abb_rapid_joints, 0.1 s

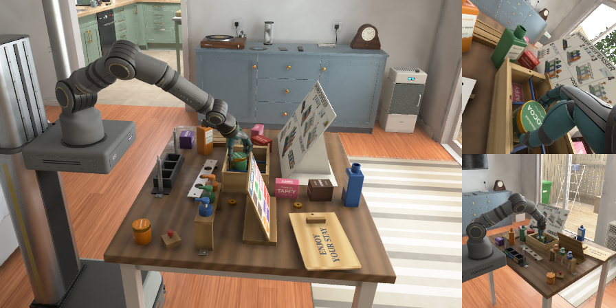R joints 30 54 39 89 -3 22 -54, 581 70 93, 0 -1 -100, 70 71 -1, 55, tips 12 4 105, 17 72 106, 4 71 105. Torso joints 577. Base. Camera 666 -1124 692, -8 89 -44, 100 10 1
MoveAbsJ [29.8,53.5,38.8,88.8,-2.5,21.8,-53.9], vmax, fine, tool0;
g_MoveTo 54.6;
Set_thumb [11.9,4.3,104.7];
Set_index [17.4,71.8,105.6];
Set_middle [3.8,71.2,105.2];
Set_torso [576.6];
Set_base [0.0,0.0,0.0];

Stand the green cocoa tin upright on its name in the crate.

MoveAbsJ [29.3,56.7,38.1,87.9,-3.2,19.8,-54.9], vmax, fine, tool0;
g_MoveTo 39.4;
Set_thumb [11.9,12.1,104.7];
Set_index [17.6,66.7,105.6];
Set_middle [3.4,68.4,105.5];
Set_base [-0.1,0.2,0.0];
